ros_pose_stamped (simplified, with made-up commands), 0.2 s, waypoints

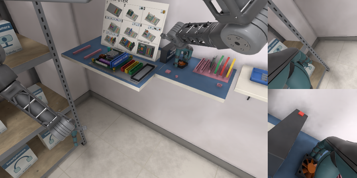R 449 -407 898, -1 0 -100, 78 -62 0, 70, tips 15 4 124, 24 89 126, 6 89 125, -10 40 66. L 75 111 632, -1 0 -100, -88 -48 1, 96, tips 15 12 123, 21 -106 124, 4 -106 125, -13 -107 122. Camera -371 -267 1364, 76 11 -64, 15 -99 0
right_pose: {position: {x: 0.4486, y: -0.4070, z: 0.8981}, orientation: {x: -0.901, y: -0.433, z: 0.003, w: 0.000}}
right_gripper: {position: 0.0697}
right_thumb: {thumb_x: 0.0150, thumb_y: 0.0043, thumb_z: 0.1244}
right_index: {index_x: 0.0241, index_y: 0.0887, index_z: 0.1256}
right_middle: {middle_x: 0.0062, middle_y: 0.0895, middle_z: 0.1253}
right_ring: {ring_x: -0.0100, ring_y: 0.0400, ring_z: 0.0660}
left_pose: {position: {x: 0.0748, y: 0.1114, z: 0.6320}, orientation: {x: 0.860, y: -0.510, z: -0.004, w: 0.001}}
left_gripper: {position: 0.0960}
left_thumb: {thumb_x: 0.0150, thumb_y: 0.0120, thumb_z: 0.1231}
left_index: {index_x: 0.0211, index_y: -0.1057, index_z: 0.1242}
left_middle: {middle_x: 0.0040, middle_y: -0.1062, middle_z: 0.1253}
left_ring: {ring_x: -0.0126, ring_y: -0.1069, ring_z: 0.1215}

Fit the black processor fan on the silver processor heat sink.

right_pose: {position: {x: 0.4485, y: -0.4071, z: 0.8983}, orientation: {x: -0.901, y: -0.433, z: -0.001, w: 0.000}}
right_gripper: {position: 0.0583}
right_thumb: {thumb_x: 0.0150, thumb_y: 0.0108, thumb_z: 0.1244}
right_index: {index_x: 0.0241, index_y: 0.0830, index_z: 0.1256}
right_middle: {middle_x: 0.0062, middle_y: 0.0823, middle_z: 0.1253}
right_ring: {ring_x: -0.0100, ring_y: 0.0400, ring_z: 0.0662}
left_pose: {position: {x: 0.0748, y: 0.1114, z: 0.6319}, orientation: {x: 0.860, y: -0.510, z: -0.004, w: 0.001}}
